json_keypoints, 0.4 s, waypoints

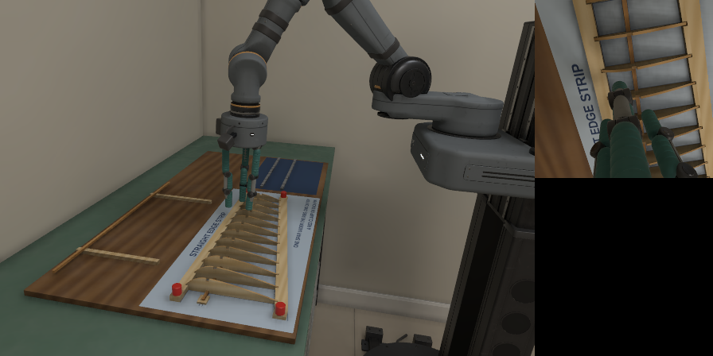R 543 147 872, 3 0 -100, -83 -55 -3, 38. Base. Camera 331 941 1224, 18 -92 -34, -98 -20 4
{"arm": {"points": [538.6, 147.2, 991.9, 567.1, 163.6, 872.9, 518.5, 131.3, 871.1]}, "base": [0.0, 0.0, 0.000]}

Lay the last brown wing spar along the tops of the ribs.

{"arm": {"points": [668.9, 129.6, 990.6, 708.2, 149.9, 875.3, 669.8, 106.2, 869.4]}}
